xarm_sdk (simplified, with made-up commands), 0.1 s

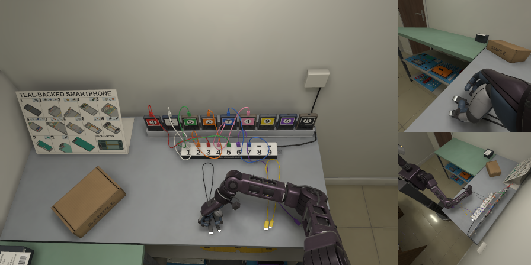R 324 -409 36, 3 53 -85, 100 -4 1, 14, tips 14 21 90, 14 58 92, 5 37 63, -9 34 56, -18 33 50. Base. Camera 324 -77 1240, -1 -52 -85, -98 15 -8
arm.set_servo_cartesian([323.7, -409.3, 36.3, 179.4, -32.1, 87.9])
arm.set_gripper_position(144)
arm.move_thumb(13.8, 21.0, 90.4)
arm.move_index(14.3, 57.5, 91.6)
arm.move_middle(5.5, 37.0, 62.5)
arm.move_ring(-8.5, 34.1, 55.5)
arm.move_little(-18.1, 33.0, 49.9)
base.move(0.0, 0.0, 0.0)

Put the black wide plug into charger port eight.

arm.set_servo_cartesian([323.3, -408.0, 22.1, 179.7, -32.8, 87.2])
arm.set_gripper_position(143)
arm.move_thumb(13.7, 21.1, 90.4)
arm.move_middle(5.5, 37.0, 62.6)
arm.move_ring(-8.5, 34.1, 55.0)
arm.move_little(-17.6, 33.1, 49.0)
base.move(0.1, 0.0, 0.0)
